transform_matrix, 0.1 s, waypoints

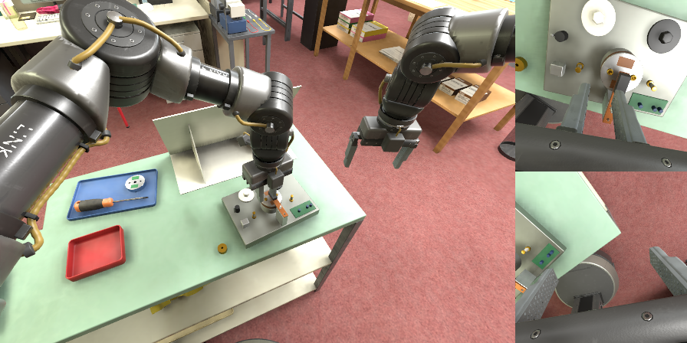R 555 -263 203, 0 0 -100, 0 -100 0, 110. L 511 -8 120, -1 0 -100, 51 -86 -1, 28. Base. Camera 128 2 650, 65 2 -76, 3 -100 0
right matrix: 1.000 -0.003 0.001 0.555 -0.003 -1.000 0.000 -0.263 0.001 0.000 -1.000 0.203; gripper: 0.110
left matrix: 0.858 0.513 -0.009 0.511 0.513 -0.858 0.003 -0.008 -0.006 -0.008 -1.000 0.120; gripper: 0.028
base: 0.000 0.000 0.000

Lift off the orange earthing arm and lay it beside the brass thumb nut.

right matrix: 1.000 -0.003 0.001 0.555 -0.003 -1.000 -0.003 -0.263 0.001 0.003 -1.000 0.203
left matrix: 0.871 0.491 -0.002 0.526 0.491 -0.871 0.004 -0.024 0.000 -0.005 -1.000 0.122
base: 0.000 0.000 0.001
